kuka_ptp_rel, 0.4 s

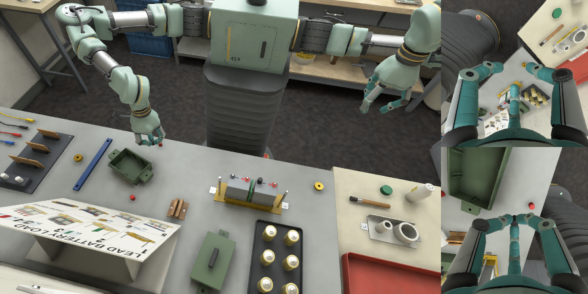R joints 108 55 -117 121 -114 90 62, 418 -276 93, 0 -1 -100, -91 42 0, 9, tips 0 -12 146, 11 6 146, -12 7 146. L joints 120 79 -80 126 -131 161 59, 286 388 300, 0 0 -100, 26 96 0, 46, tips 0 31 146, 26 -15 146, -27 -16 146. Torso joints 368. Base. Camera 859 58 776, -56 -11 -82, -22 98 2

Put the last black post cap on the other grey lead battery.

R: PTP_REL {A1 -0.50, A2 -13.48, A3 4.94, A4 -4.98, A5 3.86, A6 1.17, A7 -3.24}
R: GRIP(0.0)
L: PTP_REL {A1 -0.07, A2 0.10, A3 0.05, A4 0.08, A5 0.04, A6 -0.08, A7 0.04}
L: GRIP(45.5)
